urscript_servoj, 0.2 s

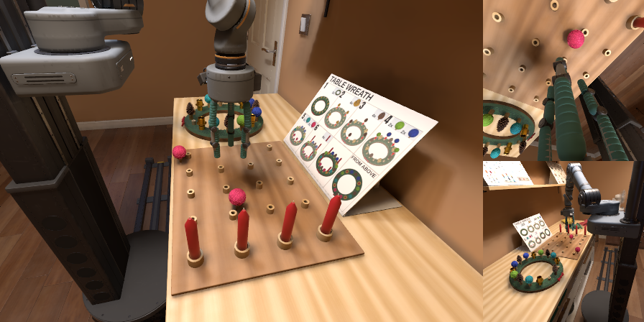R joints -52 103 49 99 -9 37 -48, 403 -180 154, 0 0 -100, -21 -98 0, 60. Torso joints 888. Base. Camera 309 -669 457, 20 80 -56, 97 -23 3
servoj([-0.9114, 1.8019, 0.8479, 1.7347, -0.1639, 0.6483, -0.8447])
rq_move(135)
set_torso([0.888])
set_base([0.000, 0.000, 0.0000])

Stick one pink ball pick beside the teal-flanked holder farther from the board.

servoj([-0.7677, 1.7421, 0.9067, 1.6271, -0.1857, 0.6971, -0.9696])
set_base([0.000, 0.000, 0.0002])
